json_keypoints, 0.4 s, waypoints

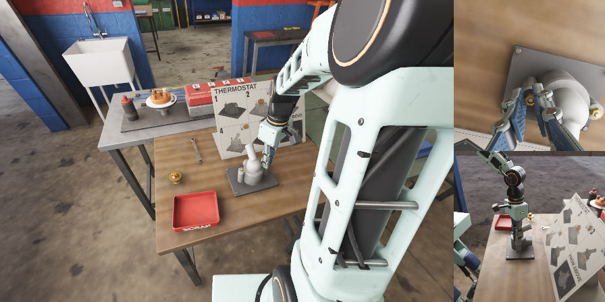R 444 -24 959, 0 0 -100, -70 71 0, 12. Base. Camera 1 133 1459, 71 -1 -71, -2 -100 0
{"arm": {"points": [444.5, -23.7, 1079.1, 455.4, -35.5, 959.1, 432.8, -12.4, 959.1]}, "base": [0.0, 0.0, 0.000]}

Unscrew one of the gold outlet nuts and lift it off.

{"arm": {"points": [449.1, -24.7, 1079.2, 459.3, -24.7, 959.2, 438.9, -26.0, 959.2]}}
